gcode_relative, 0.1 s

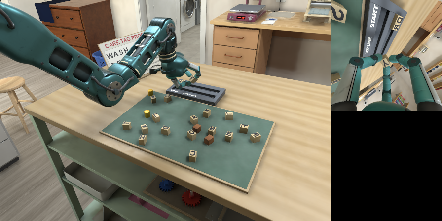R 653 -109 93, 70 -21 -68, 66 -14 74, 22, tips 0 -21 152, 13 8 150, -19 11 152. Base. Camera -90 -481 494, 69 46 -55, 52 -85 -6

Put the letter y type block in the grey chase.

G91 G1 X4.5 Y2.9 Z-1.4 A5.3 B0.1 C-9.3 S7.3
